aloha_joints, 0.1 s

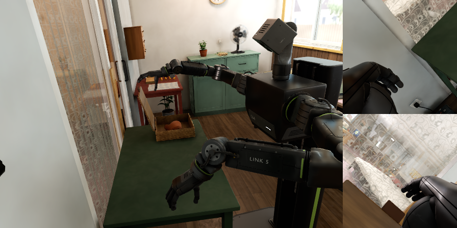R joints 112 92 -96 103 66 -37 27, 552 -499 322, 57 -6 -82, 82 -8 57, 81, tips 13 -14 101, 18 93 102, 3 93 104, -11 93 101, -24 91 83. L joints 102 68 -102 112 71 -56 39, 535 273 161, 0 0 -100, -98 21 0, 50, tips 12 -8 104, 18 -71 106, 3 -70 105, -11 -71 102, -23 -73 92. Torso joints 649. Base. Camera 629 774 655, -15 -91 -38, -98 19 -9
[1.773, 1.192, -1.785, 1.957, 1.244, -0.976, 0.676, 0.62, 0.012, -0.008, 0.104, 0.018, -0.071, 0.106, 0.003, -0.070, 0.105, -0.011, -0.071, 0.102, -0.023, -0.073, 0.092, 1.952, 1.604, -1.677, 1.792, 1.144, -0.653, 0.473, 1.00, 0.013, -0.014, 0.101, 0.018, 0.093, 0.102, 0.003, 0.093, 0.104, -0.011, 0.093, 0.101, -0.024, 0.091, 0.083, 0.649, 0.000, 0.000, 0.000]

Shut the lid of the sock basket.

[1.773, 1.192, -1.785, 1.957, 1.245, -0.976, 0.676, 0.62, 0.012, -0.008, 0.104, 0.018, -0.071, 0.105, 0.003, -0.070, 0.105, -0.010, -0.071, 0.102, -0.023, -0.073, 0.092, 1.951, 1.595, -1.676, 1.784, 1.139, -0.652, 0.477, 1.00, 0.013, -0.015, 0.101, 0.018, 0.093, 0.102, 0.003, 0.093, 0.104, -0.011, 0.093, 0.101, -0.024, 0.091, 0.083, 0.649, 0.000, 0.000, 0.000]
